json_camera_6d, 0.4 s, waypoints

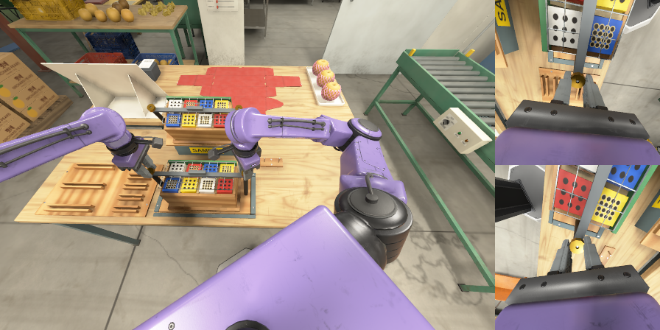R -7 25 562, 0 56 83, -45 -74 50, 26. L -338 19 565, 0 55 84, -6 83 -55, 26. Base. Head -31 57. Camera 665, 0 -55 -83
{"right": {"position": [-0.007, 0.025, 0.562], "rotation": [-0.891, 0.376, -0.256, -0.455, -0.739, 0.497], "gripper": 0.026}, "left": {"position": [-0.338, 0.019, 0.565], "rotation": [0.998, 0.051, -0.029, -0.058, 0.835, -0.547], "gripper": 0.026}, "base": [0.000, 0.000, 0.000], "head": [-0.536, 0.987]}

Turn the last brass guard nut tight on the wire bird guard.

{"right": {"position": [-0.007, 0.026, 0.562], "rotation": [-0.890, 0.377, -0.256, -0.456, -0.738, 0.497], "gripper": 0.018}, "left": {"position": [-0.338, 0.019, 0.565], "rotation": [0.998, 0.051, -0.029, -0.059, 0.835, -0.547], "gripper": 0.018}, "base": [0.000, 0.000, 0.000], "head": [-0.535, 0.987]}
